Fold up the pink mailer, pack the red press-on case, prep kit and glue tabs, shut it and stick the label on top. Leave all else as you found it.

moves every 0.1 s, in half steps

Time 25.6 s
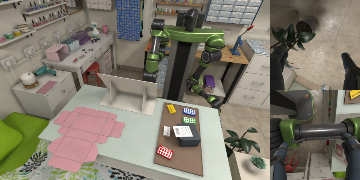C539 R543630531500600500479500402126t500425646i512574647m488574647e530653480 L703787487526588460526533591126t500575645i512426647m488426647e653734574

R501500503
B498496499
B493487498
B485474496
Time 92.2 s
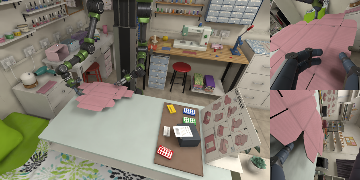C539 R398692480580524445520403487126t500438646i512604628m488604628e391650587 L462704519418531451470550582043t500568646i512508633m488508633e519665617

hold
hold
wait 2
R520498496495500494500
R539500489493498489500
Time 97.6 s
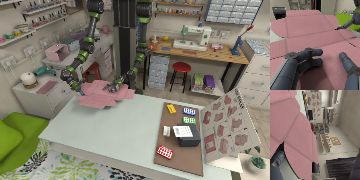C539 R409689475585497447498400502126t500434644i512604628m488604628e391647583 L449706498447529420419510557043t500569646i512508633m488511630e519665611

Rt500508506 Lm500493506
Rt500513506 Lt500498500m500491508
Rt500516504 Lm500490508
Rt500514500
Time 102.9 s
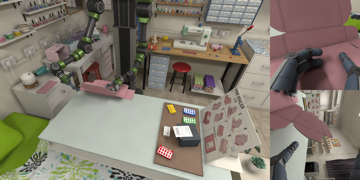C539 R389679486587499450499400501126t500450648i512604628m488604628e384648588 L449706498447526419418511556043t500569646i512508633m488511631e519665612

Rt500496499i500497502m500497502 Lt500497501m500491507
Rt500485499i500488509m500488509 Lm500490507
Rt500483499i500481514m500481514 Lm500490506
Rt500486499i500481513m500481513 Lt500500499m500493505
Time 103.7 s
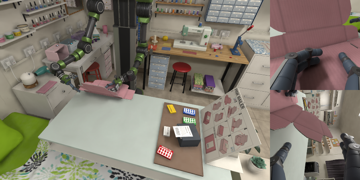C539 R389679486587499450499400501118t500432646i512567650m488567650e384648588 L449706498448526419418512556045t500568645i512508633m488505635e519665612

Ri500478505m500478505
Ri500478503m500478503
Ri500478502m500478502
Ri500478500m500478500
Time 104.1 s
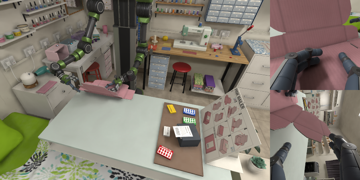C539 R389679486587499450499400501092t500432646i512540654m488540654e384648588 L449706498448526419418512556045t500568645i512508633m488505635e519665612

Ri500478499m500478499
Ri500478497m500478497
Ri500478496m500478496
R514494509504498508500i500481495m500481495 L503498505
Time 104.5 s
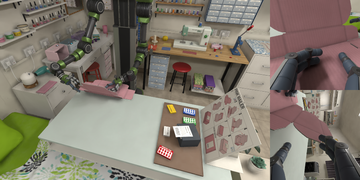C539 R389679486587499450500400501066t500432646i512514651m488514651e384648588 L449706498448526419418512556045t500568645i512508633m488505635e519665612

R545484525516494528500i500485495m500485495 L503480511
R576480539525490546500i500490495m500490495 L505466529490506499500m500504497
R595482545527488553500i500493495m500493495 L509456557466518500500t500501500m500507495
R599496544524488550500i500495496m500495496 L514460586445532501500m500505496
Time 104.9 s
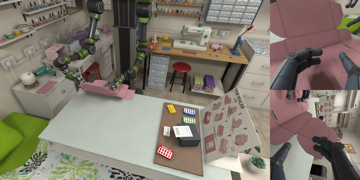C539 R401678492586527457525404488052t500432646i512501645m488501645e391653592 L450700504443518420422518560044t500569645i512508633m488508633e521665616

R603514539521486545500i500495495m500495495 L517464606430540503500m500502499
R609530533518484543500i500496495m500496495 L516470614425542504500
R619542529518482543500i500496495m500496495 L515476616424540503500
R621546528517482545500i500496495m500496495 L517490612424538503500
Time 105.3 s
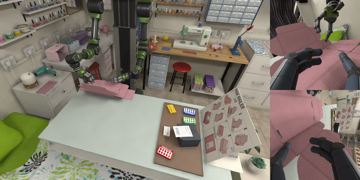C539 R420684498579554469550416481047t500432646i512496639m488496639e401656595 L452695523425485435437545563044t500569645i512508633m488509633e523664626

R615548528518482543500i500496495m500496495 L515512604422530502500
R599544525513486538500i500496495m500496495 L511530583424520501500
R572542519509490526500 L504540554431508493500
R544542512504494514500i500499498m500499498 L494536519441498488500
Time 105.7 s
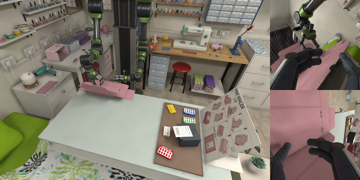C539 R435692502567571480568430480043t500432646i512492633m488492633e410657595 L454699537419463455444569545044t500569645i512508633m488509633e522664627

R519542506503498505500 L485524482456494486500
R507536504 L482512463472494489500
R503526503 L487504469485496493500
Rt500494498
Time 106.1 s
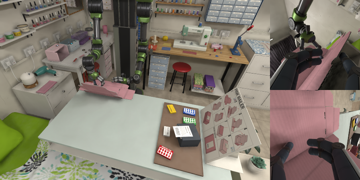C539 R436695503565574480571432479037t500437647i512492633m488492633e411657595 L451701532418460459447579530044t500569645i512508633m488509633e521664622

Rt500488497 L497502495499500497500
Rt500482495
Rt500480494
Rt500478492 L501498498
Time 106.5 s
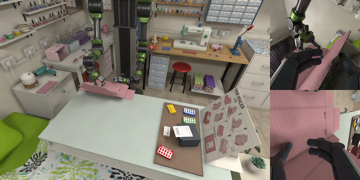C539 R437695503564574480572433479040t500434647i512492633m488492633e412656595 L451701532417461460447579530044t500569645i512508633m488509633e521664621

Rt500475490 L501482503
Rt500474488 L501462504500498500500
R499524504t500473487 L499446504501496498500
Rt500475487 L495438496503496497500t500499500
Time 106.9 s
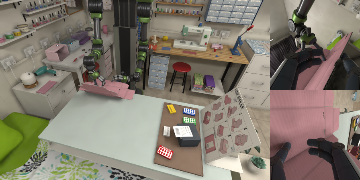C539 R438695502564574481571433479044t500431646i512492633m488492633e412656594 L452695533418462458448580529047t500572644i512508633m488509633e522664625

Rt500477488 L490436484505496491500t500496502
L485438474509496484500t500490503
Rt500478489 L480444464513496479500t500484505
Rt500478490 L476450457514494475500t500478506
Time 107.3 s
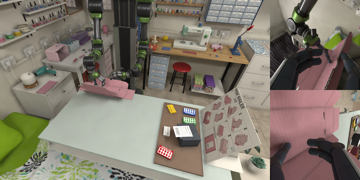C539 R438695502564574480571433479043t500431644i512492633m488492633e412656594 L450686529415473455456583533045t500570645i512508633m488509633e523663629

Rt500480492 L475460448514494477500t500476506
Rt500483494 L475470442514494477500t500479504
Rt500486496 L476482438513494479500t500489502
Rt500487497 L474494435512494481500t500504499
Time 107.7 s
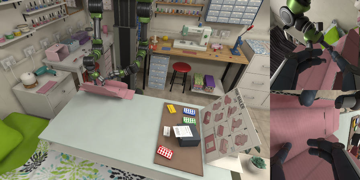C539 R437695503564574480571433479041t500434646i512492633m488492633e412656594 L445681519414488451466586539025t500550650i512508633m488509633e522664623

Rt500487497 L475508440510494480500t500520495
Rt500484495 L478520443510494482500t500529491
Rt500481493 L480532452509496484500t500531490
Rt500479491 L482542458509498486500t500530489
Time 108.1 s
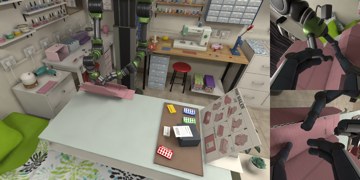C539 R437695503564574480572433479040t500434647i512492633m488492633e412656594 L442682509415498447472586542036t500561648i512508633m488509633e520665614

Rt500478489 L487542475t500530488
Rt500480490 L492534493505500491500t500530487
L498524506504500495500t500528486
Rt500478490 Lt500528487
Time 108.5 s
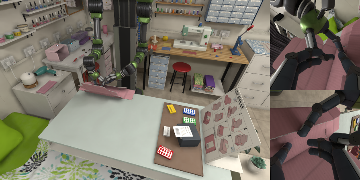C539 R437695503564574480571433479042t500433645i512492633m488492633e412656594 L441683506416501446474586543042t500567646i512508633m488509633e519665610

Rt500477490 L507512530499504502500t500527487
Rt500478491 L516498555495506509500t500527487
Rt500481493 L526496582490508518500t500525487
Rt500483495 L532504596489510522500t500523488
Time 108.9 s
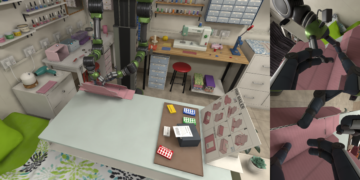C539 R437695503564574481571433479042t500433645i512492633m488492633e412656594 L444680513415491448467586538041t500566646i512508633m488509633e520665616

Rt500486496 L534524599488512525500t500523489
Rt500487496 L532540590485512527500t500526488
R495506509t500484495 L526532569489520509500t500529487
R489484515499498491500 L518512542495532484500t500530487
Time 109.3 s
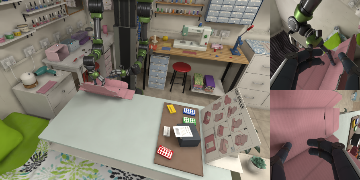C539 R437694503564574480571433480044t500431646i512492633m488492633e412657595 L449681528413476457459583537048t500573644i512508633m488509633e523664627

R470474535492494487500t500483494 L507478504496546455500t500528487
R449472553481486481500 L499446477491554436500t500511494
R435478574473482481500t500502499 L496442455482556425500t500488506
R428486588469478480500t500511503 L492456441470554421500t500479510
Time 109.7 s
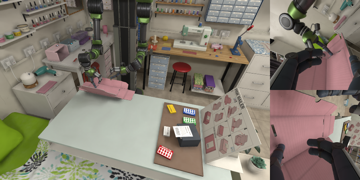C539 R428690512572566478566425493055t500420641i512492633m488492633e409661604 L448675524401509486503593538060t500586638i512508633m488509633e519665613

R426492594468478481500t500513504 L487488429459554424500t500480509
R424496593468478481500t500509503 L481518421451554423500t500488505
R425498591468478481500t500505502 L479542416452558420500
R427498592467478479500 L478552417456560415500t500497501
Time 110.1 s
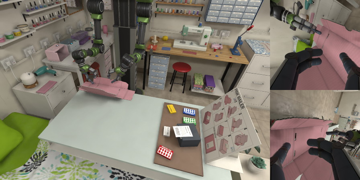C539 R416689528582553477557419516044t500431645i512492633m488492633e407664621 L446679511415552509553585503044t500570645i512508633m488509633e511661587

R435500593468476475500 L485540441471544434500
R443502593469476471500 L493522470483524461500
R462506593470472461500
R480508590468468454500
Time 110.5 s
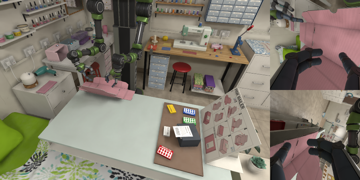C539 R407689543593532483536415538043t500431645i512492633m488492633e409665631 L445683505432571515570570485043t500568645i512508633m488509633e504657575

R493506567477474461500
R497502535486486477500 L502502501500500500500
hold
R501500503
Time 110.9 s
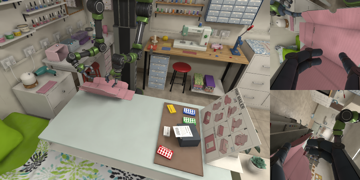C539 R406689550598517489520415548043t500431645i512492633m488492633e409665632 L445684505432572515570570485043t500568645i512508633m488509633e503657575

hold
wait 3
L502502501
hold
hold
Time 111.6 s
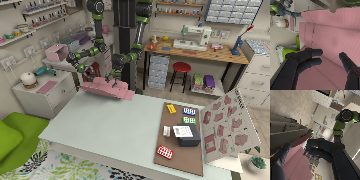C539 R406690550598517489521415548043t500431645i512492633m488492633e409665632 L445684505432572515570570485043t500568645i512508633m488509633e504657575

hold
R504504508 L501524503500502500500
R506508513499502502500 L501546503498506499500
R508510515 L501558503
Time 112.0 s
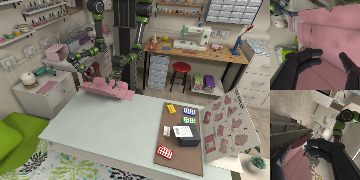C539 R407690551598518488521415548043t500431645i512492633m488492633e410665633 L445689505432572516570570484043t500568645i512508633m488509633e504657576

R506508513 L501552503
L501544503
L501536503
L502522501
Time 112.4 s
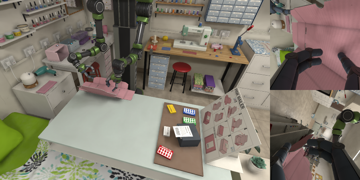C539 R407691552598518488522415548043t500431645i512492633m488492633e411665634 L445695505433572516570569483039t500565646i512508633m488509633e504657577

Lt500504499
Lt500509498
Lt500515497
Lt500517496
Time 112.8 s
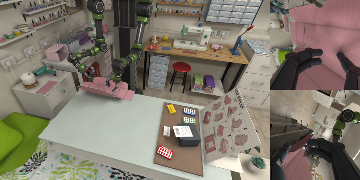C539 R407691552598518488522415548043t500431645i512492633m488492633e411665634 L446695505434574515572568483039t500564647i512508633m488509633e504657577

Lt500520493
Lt500524490
L499518502t500524488
R501500496 Lt500523489
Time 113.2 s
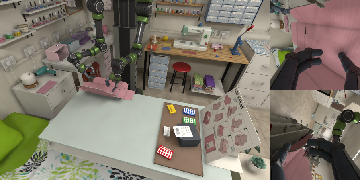C539 R407691552598518488522415548043t500431645i512492633m488492633e411665634 L445695505434574515572568483042t500567646i512508633m488509633e504657577

Lt500521489
Lt500522489
Lt500523489
Lt500522491
Lt500518494
Lt500514496
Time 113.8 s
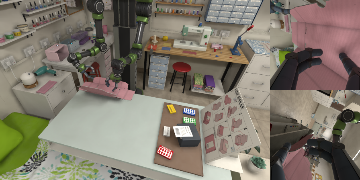C539 R407691552598518488522415548043t500431645i512492633m488492633e411665634 L444695505434573515571568483043t500568645i512508633m488509633e504657577

R513500492 Lt500512497
R533500481 Lt500512497
R539496468
R530488457 Lt500516495
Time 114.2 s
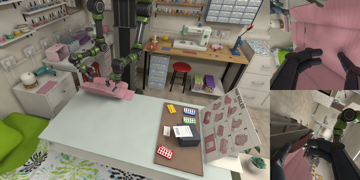C539 R411691550598518488522415548043t500431645i512492633m488492633e411665634 L445695505434574515572568483040t500565647i512508633m488509633e504657577

R515478446 Lt500520493
R507472439499500502500 Lt500523491
R512472435501498504500 Lt500525488
R524476436501498509500 Lt500523489
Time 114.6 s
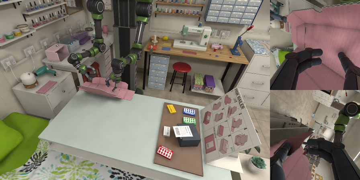C539 R413687540598519488522415548043t500431645i512492633m488492633e408665628 L445695505434574515572568483042t500567647i512508633m488509633e504657577

R542482440501498511500 Lt500520490
R554490448500498515500t500501500 Lt500521489
R565498462500496515500t500501501
R569506476500494513500t500501501
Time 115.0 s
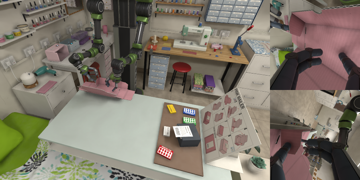C539 R421685531596526490528417548043t500432646i512492633m488492633e406664624 L444695505434573515571568483042t500568644i512508633m488509633e504657577

R566512490501490511500 Lt500522491
R558518502502488507500t500501500 Lt500517494
R548520509501486504500 Lt500513497
R539522517500484500500t500500499 Lt500509499
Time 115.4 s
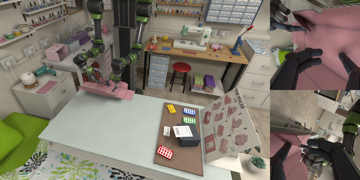C539 R431688531595531497529418549042t500432646i512492633m488492633e408664623 L445695505434573515571568483042t500567645i512508633m488509633e504657577

R529518515500486500500t500499498 Lt500507500
R516512509500490500500 Lt500510498
Rt500498499 Lt500515496
Rt500498500 Lt500520493
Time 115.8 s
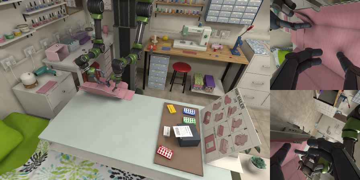C539 R435690533595531503525418551043t500431644i512492633m488492633e408664623 L446695505434574515572567483038t500564648i512508633m488509633e504657577

R487492494501506498500t500499502 Lt500524490
R467480485501518498500t500500503 Lt500523489
R445472482501524496500t500502503 Lt500520490
R430472490500520494500t500504502
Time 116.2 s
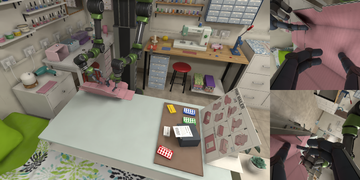C539 R430688531595530496528418549044t500430647i512492633m488492633e408664624 L445695505434574515572568483042t500567646i512508633m488509633e504657577

R424480501499514489500 Lt500521490
R424490509499508485500t500501499 Lt500522490
R424500501501502492500t500499498 Lt500524490
R424506476500494506500 Lt500521492
